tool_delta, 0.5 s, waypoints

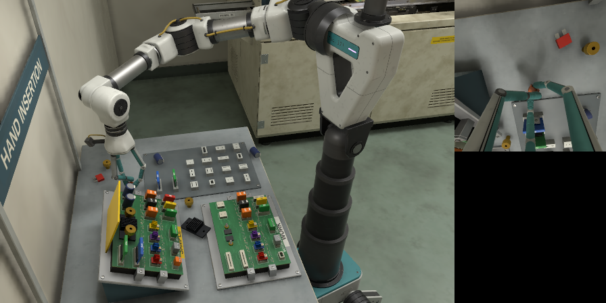R -309 865 949, 0 100 0, 44 0 90, 20, tips 0 21 185, 12 7 201, -12 7 200. Base. Camera 892, 0 61 79, 100 1 0

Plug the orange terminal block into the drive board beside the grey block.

R560654494500500434484t500500500i491499498m509499498 B500500500
